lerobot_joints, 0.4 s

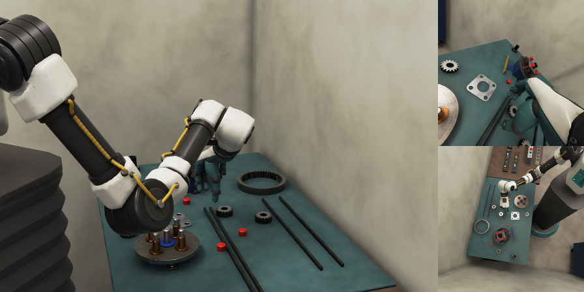R joints 16 23 99 53 -87 -44, 479 -260 943, 1 3 -100, 59 81 3, 50, tips 15 14 124, 24 79 125, 6 79 125, -10 40 66, -21 39 60. Torso joints 459. Base. Camera -608 -856 1491, 84 44 -33, 46 -89 -1
{"j1.pos": 15.9, "j2.pos": 22.7, "j3.pos": 98.8, "j4.pos": 52.7, "j5.pos": -87.3, "j6.pos": -44.3, "grip.pos": 52, "thumb_x.pos": 14.5, "thumb_y.pos": 14.3, "thumb_z.pos": 124.0, "index_x.pos": 23.9, "index_y.pos": 79.2, "index_z.pos": 124.9, "middle_x.pos": 6.0, "middle_y.pos": 78.9, "middle_z.pos": 125.0, "ring_x.pos": -9.8, "ring_y.pos": 39.9, "ring_z.pos": 65.6, "little_x.pos": -21.1, "little_y.pos": 38.9, "little_z.pos": 59.7, "t1.pos": 458.6, "forward.pos": 0.0, "left.pos": 0.0, "turn_left.pos": 0.0}

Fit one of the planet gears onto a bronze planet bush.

{"j1.pos": 24.6, "j2.pos": 16.2, "j3.pos": 81.8, "j4.pos": 42.3, "j5.pos": -78.8, "j6.pos": -45.1, "grip.pos": 52, "thumb_x.pos": 14.7, "thumb_y.pos": 13.9, "thumb_z.pos": 123.8, "index_x.pos": 23.9, "index_y.pos": 79.3, "index_z.pos": 124.8, "middle_x.pos": 6.0, "middle_y.pos": 79.0, "middle_z.pos": 125.0, "ring_x.pos": -9.9, "ring_y.pos": 40.4, "ring_z.pos": 65.5, "little_x.pos": -20.8, "little_y.pos": 38.8, "little_z.pos": 59.6, "t1.pos": 458.6, "forward.pos": 0.0, "left.pos": 0.0, "turn_left.pos": 0.0}
